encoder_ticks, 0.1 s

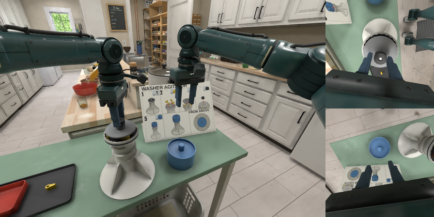R joints 117 33 -101 72 110 -100 29, 534 -213 290, 0 0 -100, -16 99 0, 44. L joints 122 5 -116 64 128 -87 124, 523 22 260, 0 0 -100, -96 27 0, 39. Torso joints 374. Base. Camera 118 -23 501, 86 -22 -47, -25 -97 0
3377,2426,896,2870,3303,907,2382,44,3432,2110,731,2777,3502,1062,3463,39,374,0,0,2048

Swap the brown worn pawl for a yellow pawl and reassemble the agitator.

3377,2426,896,2871,3303,908,2382,44,3411,2115,767,2771,3468,1039,3167,39,375,0,0,2048
